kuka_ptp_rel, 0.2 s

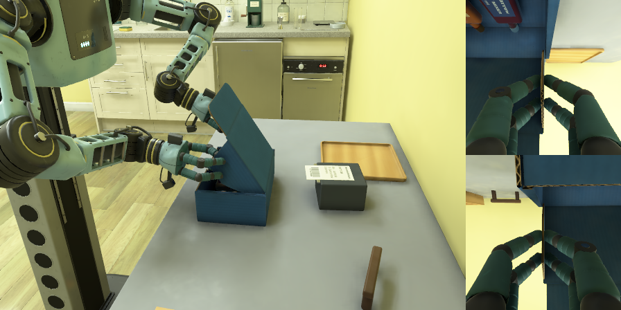R joints 36 45 -97 118 -49 -83 16, 446 -127 148, 98 0 -19, 0 100 0, 0, tips 19 -7 130, 19 6 130, -19 7 130, -19 -7 130. L joints 75 35 -124 127 -8 -91 27, 451 102 162, 89 0 -45, 0 100 0, 0, tips 19 6 131, 19 -8 131, -19 -8 131, -19 7 131. Torso joints 790. Base. Camera 636 -886 549, -18 88 -43, 98 19 -3

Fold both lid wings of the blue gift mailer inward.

L: PTP_REL {A1 -0.03, A2 0.01, A3 -0.01, A4 0.06, A5 -0.03, A6 -0.06, A7 0.00}
L: GRIP(4.5)
L: SET_thumb({thumb_x 0.0, thumb_y 6.3, thumb_z 1.2})
L: SET_index({index_x 0.0, index_y -7.2, index_z 1.6})
L: SET_middle({middle_x 0.0, middle_y -7.1, middle_z 1.6})
L: SET_ring({ring_x 0.0, ring_y 7.4, ring_z 1.7})
